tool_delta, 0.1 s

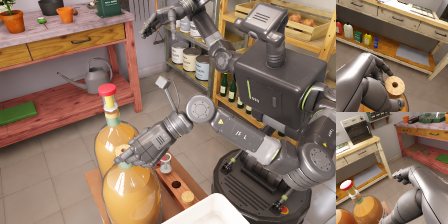R -45 320 892, -28 60 -75, -95 -7 30, 96, tips 15 -12 123, 21 106 124, 4 106 125, -13 107 122, -28 104 102. L -127 473 478, -69 64 34, 44 0 90, 34, tips 15 -13 124, 15 -80 125, 6 -43 72, -10 -40 62, -22 -40 57. Camera 800, -2 59 80, 100 4 0

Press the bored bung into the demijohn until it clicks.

R500500500500500500500 L513501495500498500501t500500500i500500500m500499502r500500501l500500502
